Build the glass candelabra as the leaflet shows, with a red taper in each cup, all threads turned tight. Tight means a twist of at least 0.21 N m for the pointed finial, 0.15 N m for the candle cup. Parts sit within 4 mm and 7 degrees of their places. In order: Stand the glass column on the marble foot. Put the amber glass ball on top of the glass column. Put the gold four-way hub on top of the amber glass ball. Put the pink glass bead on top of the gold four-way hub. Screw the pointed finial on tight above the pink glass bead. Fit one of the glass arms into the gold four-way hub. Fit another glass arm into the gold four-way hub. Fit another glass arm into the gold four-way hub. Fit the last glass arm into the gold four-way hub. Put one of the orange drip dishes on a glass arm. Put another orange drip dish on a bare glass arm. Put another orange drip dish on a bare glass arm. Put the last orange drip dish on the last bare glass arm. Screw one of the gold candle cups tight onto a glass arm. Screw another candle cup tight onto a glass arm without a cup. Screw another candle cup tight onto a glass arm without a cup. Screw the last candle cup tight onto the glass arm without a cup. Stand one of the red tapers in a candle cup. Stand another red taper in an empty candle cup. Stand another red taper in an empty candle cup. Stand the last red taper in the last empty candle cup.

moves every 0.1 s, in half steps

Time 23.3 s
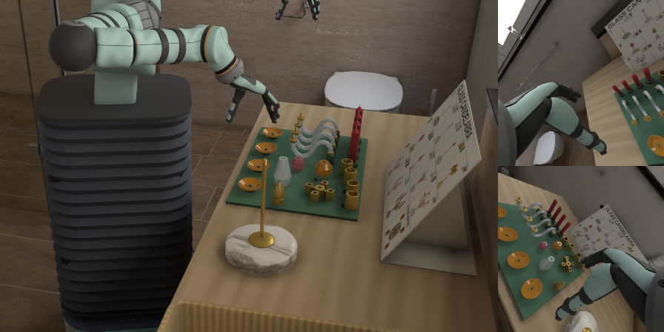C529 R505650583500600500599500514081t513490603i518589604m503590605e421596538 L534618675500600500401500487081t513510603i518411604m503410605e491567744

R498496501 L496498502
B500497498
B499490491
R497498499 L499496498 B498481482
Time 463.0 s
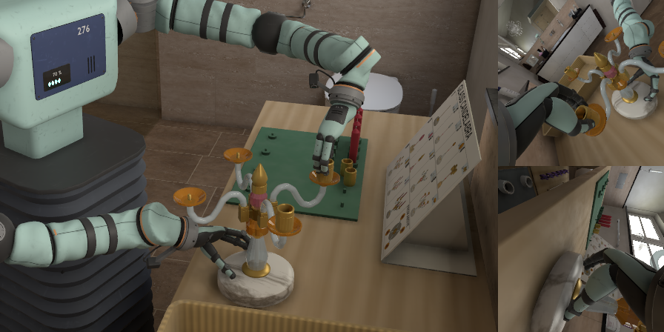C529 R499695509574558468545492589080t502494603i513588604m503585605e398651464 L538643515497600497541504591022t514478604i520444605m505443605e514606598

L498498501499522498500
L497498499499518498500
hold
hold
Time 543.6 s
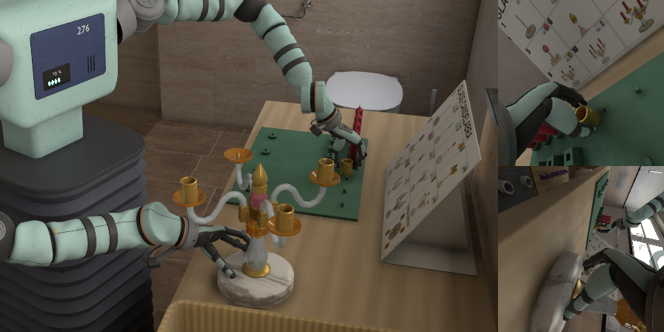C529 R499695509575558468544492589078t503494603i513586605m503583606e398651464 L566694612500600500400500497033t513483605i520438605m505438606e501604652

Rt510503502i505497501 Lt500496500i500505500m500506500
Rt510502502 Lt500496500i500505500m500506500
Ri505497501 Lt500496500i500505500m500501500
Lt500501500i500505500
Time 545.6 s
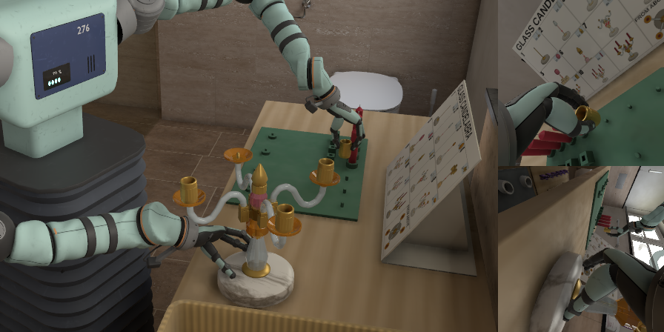C529 R499695509575558468545492589079t503494603i513586605m503584606e398651464 L562675604500600499400500506022t513479604i521445605m506444605e500592655

L464426429500522500500
L460428426501522502500
L455436422499520503500
L452442419498518501500
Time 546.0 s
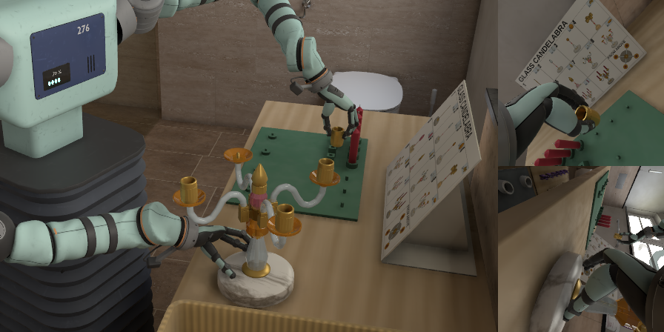C529 R499695509575558468545492589079t503494603i513586605m503584606e398651464 L553660588500600499402500522022t513479604i520444605m504444605e500587654

L445452418498514501500
L439460416498510501500
L437468416500508500500e528502459
L433472417
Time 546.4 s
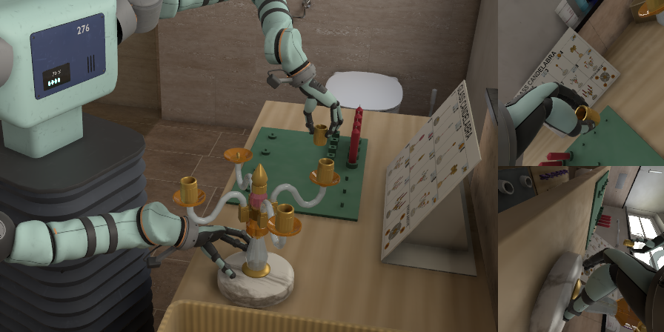C529 R499695509575558468545492589079t503494603i513586605m503584606e398651464 L541652570500600498405501530022t513479604i520444605m504444605e504587648

L430470421498500501500
L428466425498498501500
L424460431499494503500
L422456436499492503500
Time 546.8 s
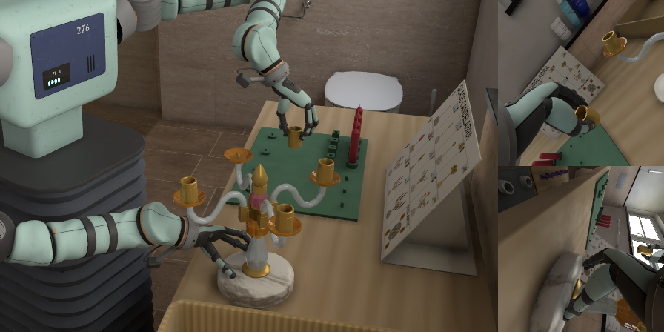C529 R499695509575558468545492589079t503494603i513587605m503584606e398651464 L525645554500600497404501528022t513479604i520444605m504444605e511587634

L421454442500488500500
L418450445500486500500e518456408
L422450448500486500500
L429456453500486500500
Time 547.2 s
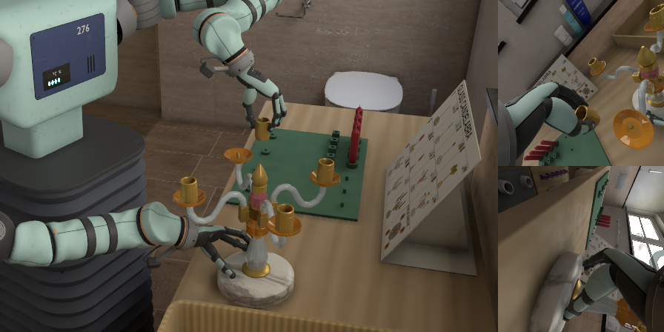C529 R499695509575558468545492589079t503494603i513587605m503584606e398651464 L507634541501600496402501519022t513479604i520444605m504444605e514579615

L441474463501490502500
L457494473501492502500
L479512486t500482494i499509497
L494520496
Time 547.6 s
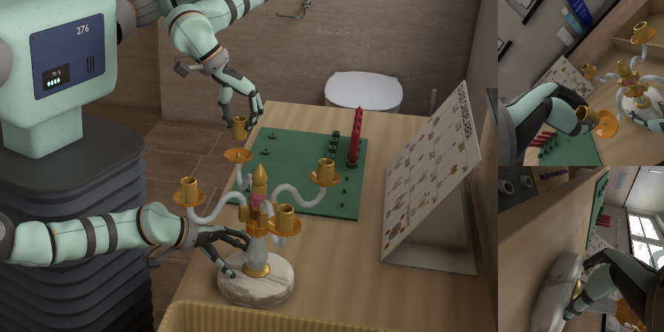C529 R499695509575558468545492589079t503494603i513587604m503584606e398651464 L498633535501600497401501513022t513479604i520444605m504444605e513573601

L500514500
hold
hold
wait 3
L501500502
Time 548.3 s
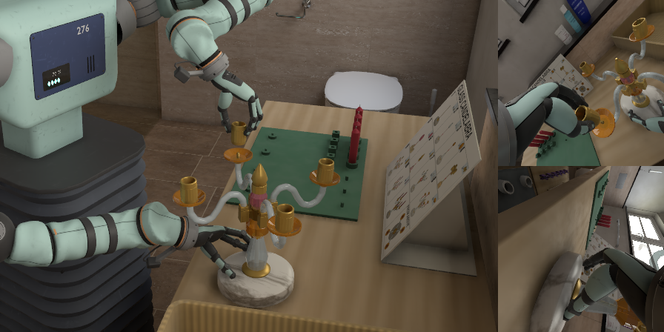C529 R499695509574558468545492589079t503494603i513587605m503584606e398651464 L498635535500600497401501513022t512479604i520445605m504444605e513574601

hold
hold
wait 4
L500500500
L499504498
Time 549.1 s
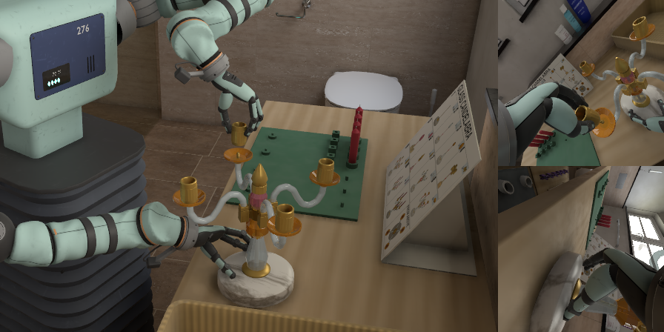C529 R499695509574558468545492589079t503494603i513587605m503584606e398651464 L498635536500600497401501513022t512479604i520445605m504444605e513575601

L499506498
L499506498
L499508498
L499508498
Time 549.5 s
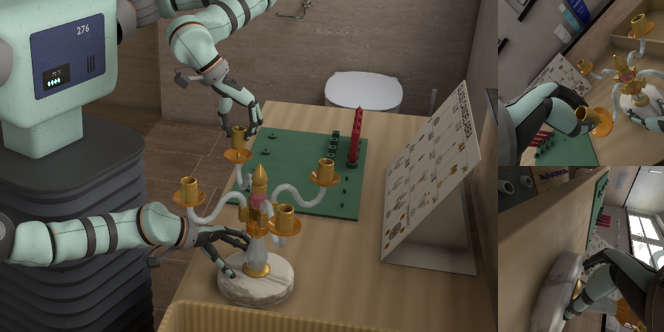C529 R499695509574558468545492589079t503494603i513587605m503584606e398651464 L498637535500600497401501513022t512479604i520445605m504444605e514576600

L497506499
L498506501
L500508500
L500506500
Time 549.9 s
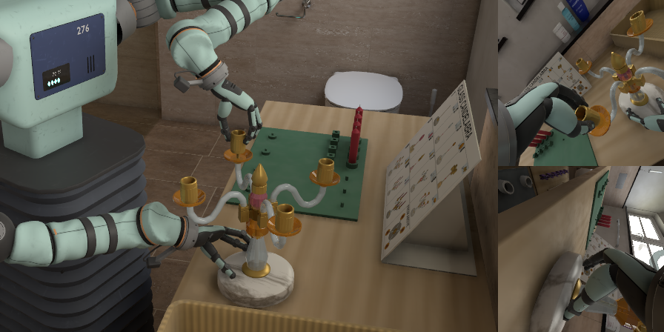C529 R499695509574558468545492589079t503494603i513587605m503584606e398651464 L497639535500600497401501513022t512479604i520445605m504444605e514577599

L500504500
L500504500
L500504500
L500504500
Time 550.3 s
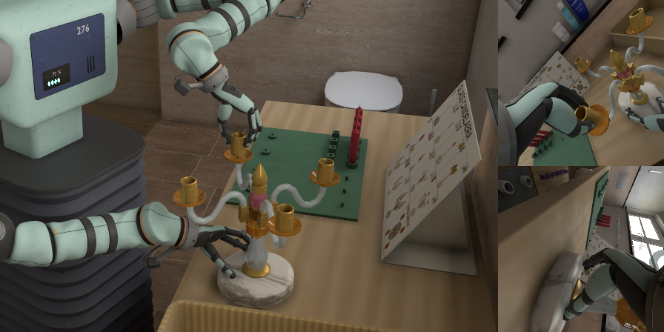C529 R499695509574558468545492589079t503494603i513587605m503584606e398651464 L497641535500600497401501513022t512479604i520445605m504444605e514578599

L499504498
L499504498
L500504500
L500504500
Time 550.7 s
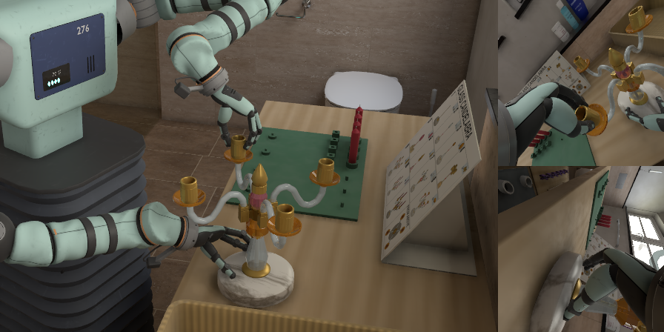C529 R499695509574558468545492589079t503494603i513587605m503584606e398651464 L498642535500600497401501513022t512479604i520445605m504444605e514579599

L500504500
hold
hold
L499500498501518497500e506524517
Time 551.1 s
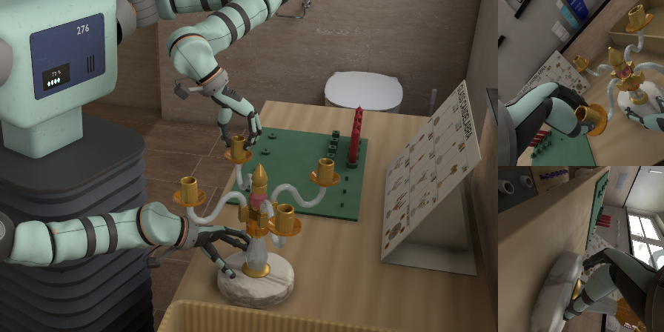C529 R499695509575558468545492589079t503494603i513587605m503584606e398651464 L497642535501600497401501515022t512479604i520445605m504444605e514580599

L499500498501540497500
L500500500500558500500
L500500500500572500500
L500500500501578497500t502482495i499507498m501509497
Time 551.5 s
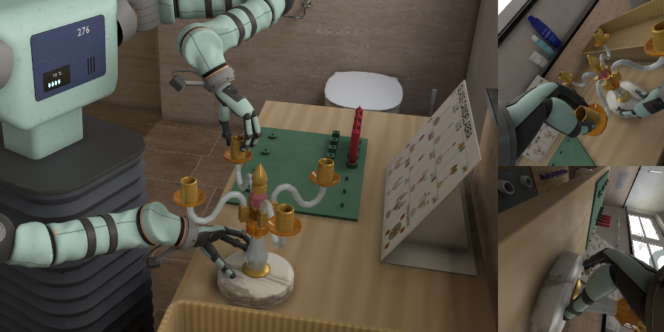C529 R499695509574558468545492589079t503494603i513587605m503584606e398651463 L497643535500600498418502557022t512479604i520445605m504444605e516589611

L500500500500580496500e491522583
L499500498499580498500
L499500498499580498500
L500500500499582498500
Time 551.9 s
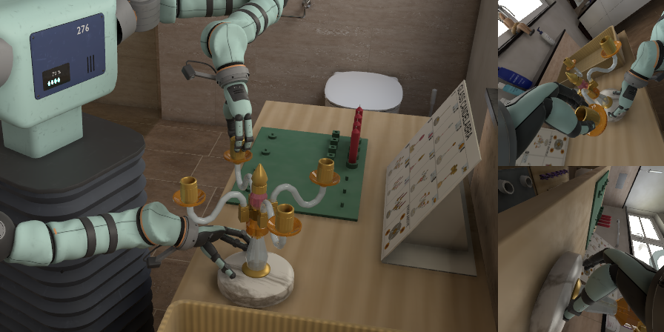C529 R499695509575558468545492589079t503494603i513587605m503584606e398651464 L497643535501600498466502594022t513480604i520445605m505444605e513592626

L500500500499580498500
L500500500499580498500
L500498500499580498500
L500498500500580500500
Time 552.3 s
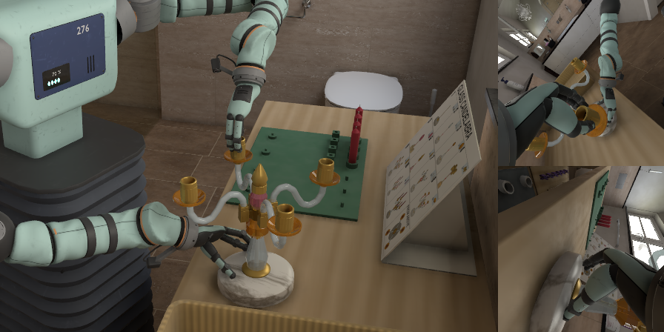C529 R499695509575558468545492589079t503494603i513587605m503584606e398651464 L497643535501600497525502597022t513479604i520445605m505444605e512591631

L499500498500580500500
L499500498501580497500
L500498500501580497500
L500500500502580499500
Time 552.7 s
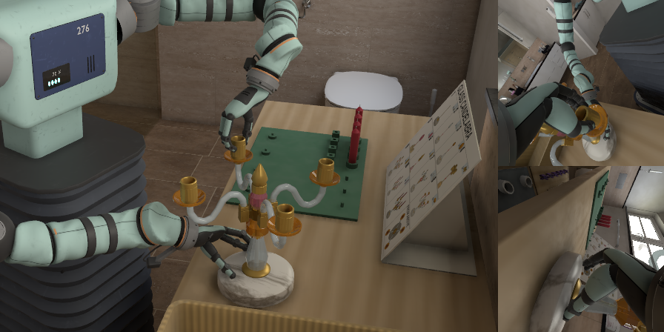C529 R499695509574558468545492589079t503494603i513587605m503584606e398651464 L497643536501600497576501565022t513479604i520445605m505444605e514596623

L500500500502576499500
L499498498501564497500
L499500498501548497500t500487497i499506499m500507498
L498500501502528499500t500495499i500502499m500502499
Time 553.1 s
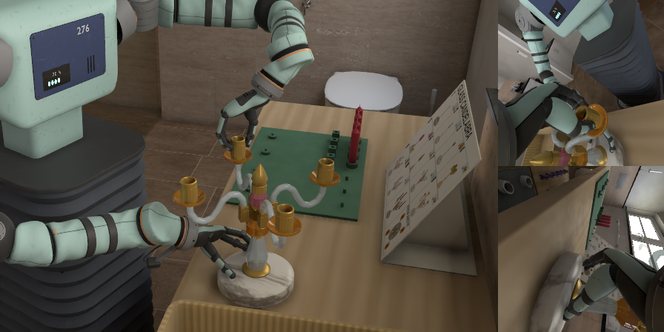C529 R499695509575558468545492589079t503494603i513587605m503584606e398651464 L497643536501600497596500528023t513480604i520445605m506444605e515598613

Lt500501500i500499500m500499500
Lt500501500m500499500
Lt500501500i500498500m500498500
Lt500502500i500497500m500498500
Lt500505500i500494500m500493500
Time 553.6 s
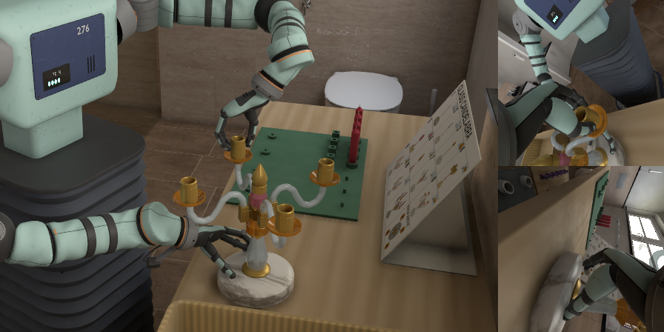C529 R499695509575558468545492589079t503494603i513587605m503584606e398651464 L497643536501600497597500526028t513482604i521443605m505442605e516598612

Lt500508500i500491501m500490500
Lt500506500m500492500
Lt500503500m500496500
Li499498500
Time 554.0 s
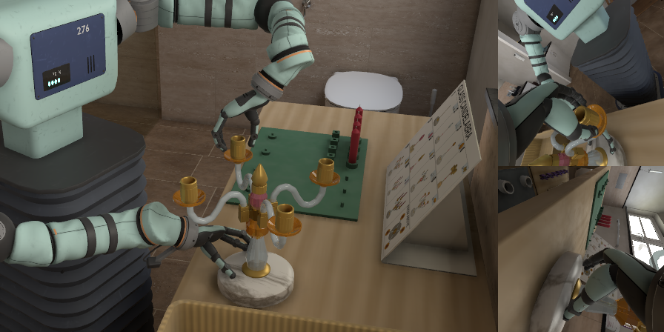C529 R499695509575558468545492589079t503494603i513587605m503584606e398651464 L497643536501600497597500526043t513489604i520433606m506432605e516598612

hold
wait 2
L502496499498488501500
L502494499498468501500
L500496500498436501500
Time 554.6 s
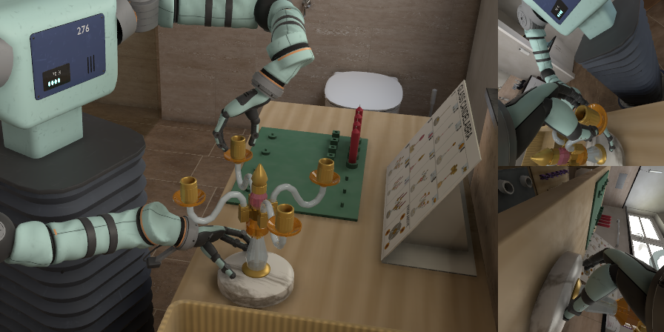C529 R499695509575558468545492589079t503494603i513587605m503584606e398651464 L497642535501600497593500537044t513489604i520433606m506432605e515598615

L500498500499410503500
L500498500498398505500
L500498500497394504500
L499498498497396504500
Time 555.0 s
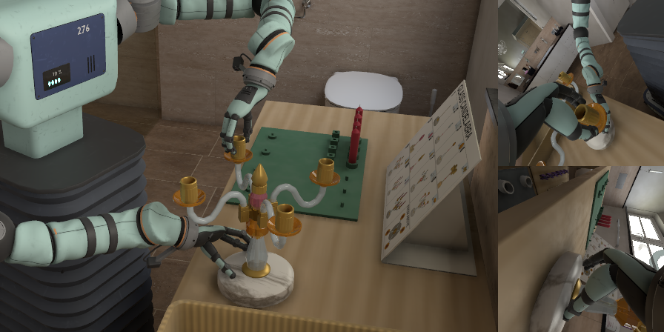C529 R499695509575558468545492589079t503494603i513587605m503584606e398651464 L498642536501600497544502590044t513489604i520433606m506432605e513593629

L496498497497400504500
L496498497500398504500
L499498498499394503500
L501496497496394502500
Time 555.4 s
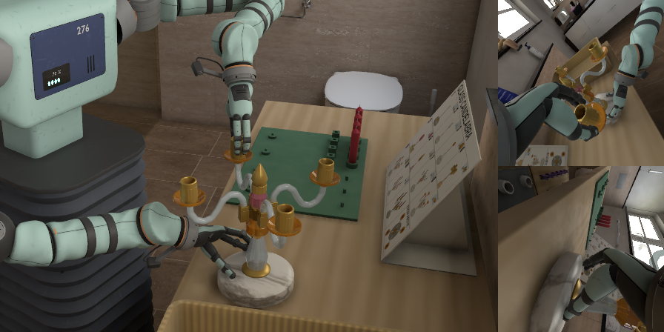C529 R499695509575558468545492589079t503494603i513587605m503584606e398651464 L497643536500600498467502595044t513489604i520433606m506432605e513590628

L500496496496394502500t500497500i500502500m500503500
L500496496499394503500t500495500i500505500m500505500
L501496497501396502500t500495500i500505500m500505500
L501496497502412499500t500495500i500506500m500505500
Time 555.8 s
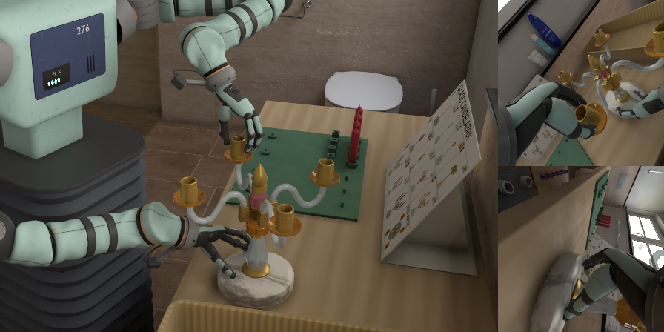C529 R499695509575558468545492589079t503494603i513587605m503584606e398651464 L497643535499600496410501543036t513485604i520437606m506437605e516587610

L499496498501434497500t500496500i500506500m500505500
L500496500502462499500t500496500i500506500m500506500
Lt500496500i500506500m500506500
Lt500496500i500506500m500506500
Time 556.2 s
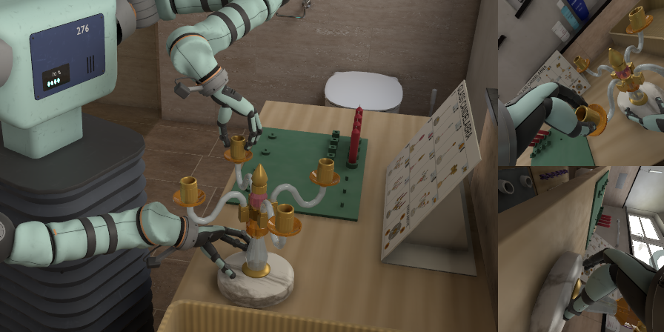C529 R499695509575558468545492589079t503494603i513587605m503584606e398651464 L497642535500600496401501512026t513482605i520443606m506443606e514580599

Lt500497499i500503499m500502499
Lt500490498i499505498m500504498
L500498500500504500500t501483496i499507498m499506497
L500498500499518498500t501482495i499508497m499508497
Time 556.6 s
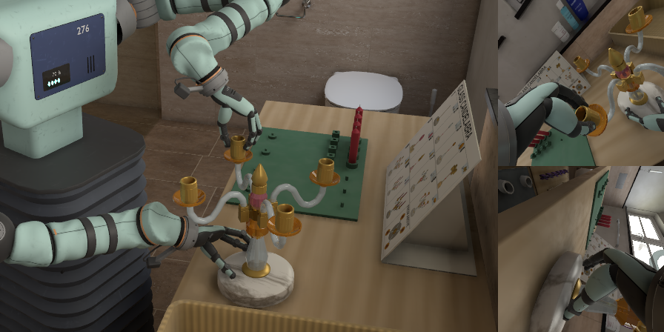C529 R499695509574558468545492589079t503494603i513587605m503584606e398651464 L498642535500600496401501514024t513481604i520445605m505444605e514581599

L498498501501536497500t501481495i499510497m499509497
L498498501501554497500
L500498500499570498500t501483495
L501498502499578498500
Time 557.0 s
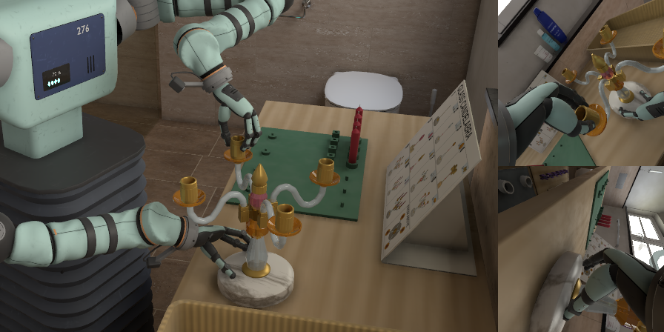C529 R499695509574558468545492589079t503494603i513587605m503584606e398651464 L497642535501600497414502550022t513479604i521445605m504444605e516588611

L501498502501580497500
L498498501501580497500e488508573
L498498501499580498500
L498498501499580498500
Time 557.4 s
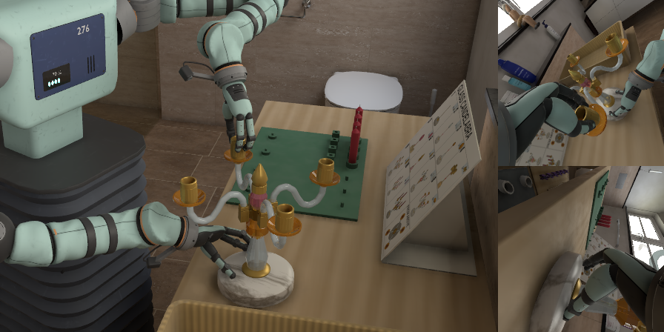C529 R499695509574558468545492589079t503494603i513587605m503584606e398651464 L497642535501600497458503591022t514479604i521445605m504444605e513591627

L501496502499580498500
L501496502499580498500
L500498500499580498500
L500498500499578498500
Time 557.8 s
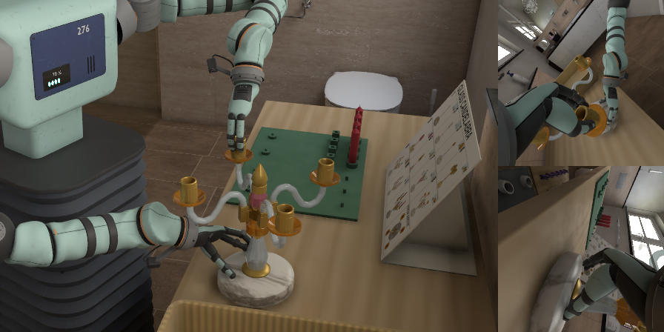C529 R499695509574558468545492589079t503494603i513587605m503584606e398651464 L497642535502600497517503598022t514479604i521445605m504444606e512590631

L500496500500578500500
L500496500502580499500
L500498500501580497500t500483495i498510497m501510496
L498498501501578497500
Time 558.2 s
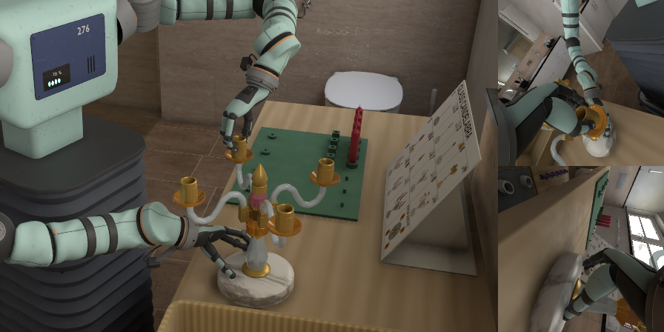C529 R499695509574558468545492589079t503494603i513587605m503584606e398651464 L497642536501600496570502571022t514479604i521445605m505444606e514595624

L498498501501576497500
L499496498501566497500
L500496500501550497500t500486497i498508498m500508497
L498498501501528497500t500495499i499503499m500503499
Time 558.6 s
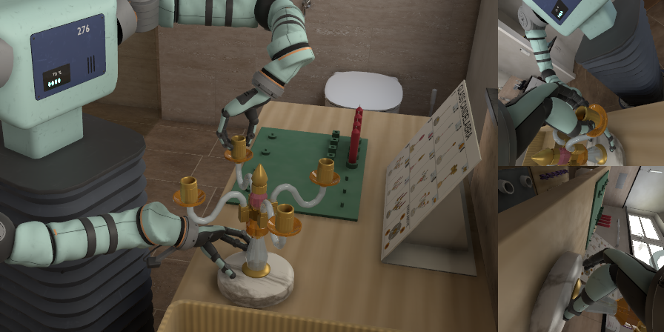C529 R499695509574558468545492589079t503494603i513587605m503584606e398651464 L497642536500600496596501529022t513480604i520445605m506444606e516597613

Lt500501500i500499500m500499500
L500498500i500498500
L500498500500500500500t500501500i500498500m500498500
Lt500502500i500498500m500498500
Lt500504500i500494500m500494500
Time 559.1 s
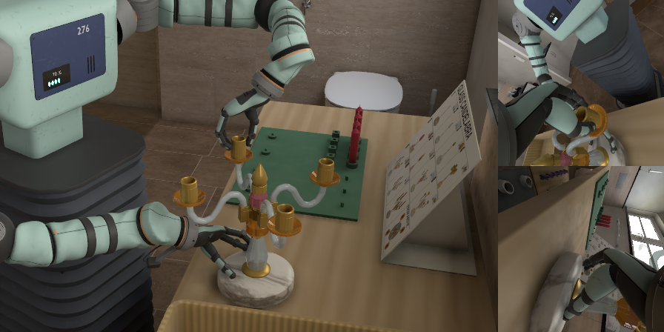C529 R499695509575558468545492589079t503494603i513587605m503584606e398651464 L497642536501600496597500525028t513482604i520443605m505441606e516597612

Lt500508500i500490500m500491500
Lt500506500
hold
Lm500499499
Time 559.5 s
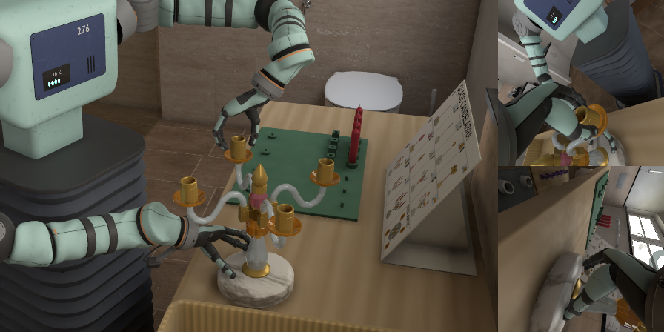C529 R499695509575558468545492589079t503494603i513587605m503584606e398651464 L497642536501600496597500525043t513489604i520433605m506433605e516597612

hold
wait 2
L499498498501486502500
L501498497501468502500
L500498500501438502500
